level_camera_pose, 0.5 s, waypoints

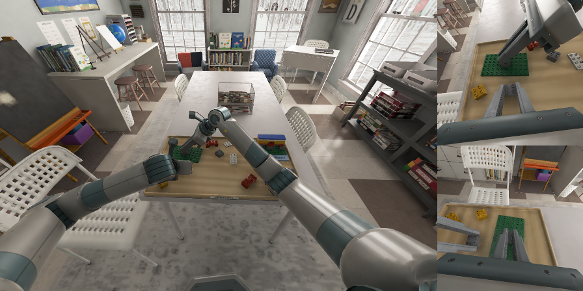R -165 521 541, -65 75 12, 17 -1 99, 12. L -157 539 440, 1 76 65, 100 0 -2, 30. Base. Camera 572, 0 68 73, 100 0 0
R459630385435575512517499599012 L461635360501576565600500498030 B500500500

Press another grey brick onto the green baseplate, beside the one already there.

R459635385436576511517500599012 L461635360502576565600500497020
